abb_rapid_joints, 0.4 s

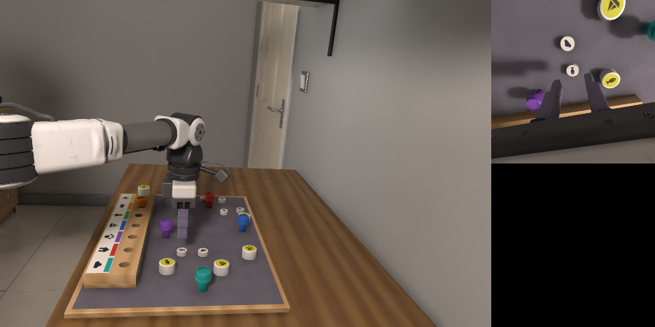R joints 71 99 -90 112 -82 86 -126, 686 -120 78, 1 0 -100, -25 -97 0, 35. Torso joints 604. Base. Camera 478 -851 459, 41 87 -28, 91 -41 9
MoveAbsJ [71.3,98.9,-90.4,111.8,-82.1,86.0,-125.5], vmax, fine, tool0;
g_MoveTo 34.5;
Set_torso [603.6];
Set_base [0.0,0.0,0.0];

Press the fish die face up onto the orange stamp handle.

MoveAbsJ [70.9,97.5,-92.5,111.9,-84.2,84.6,-125.2], vmax, fine, tool0;
Set_base [-0.1,0.0,0.0];
